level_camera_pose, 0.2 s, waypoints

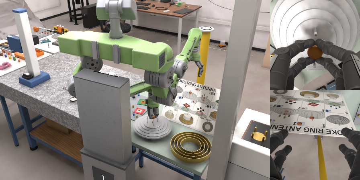R 353 795 1579, 0 100 0, -88 0 47, 100, tips 18 -58 146, 18 58 147, -18 58 147, -18 -58 147. L 93 1024 1414, -1 100 0, 19 0 -98, 0, tips 19 8 144, 18 -8 145, -18 -6 143, -18 8 144. Base. Camera 1139, -1 50 86, 100 2 0
R588699645500600500412500547100t500500500i500500500m500500500r500500500 L523756604499600500519500402000t500500500i500500500m500500500r500500500 B500500500

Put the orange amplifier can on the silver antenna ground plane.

Rt500500501 L523762603500600500519500402000t499494497i500511495m500508496r500489495
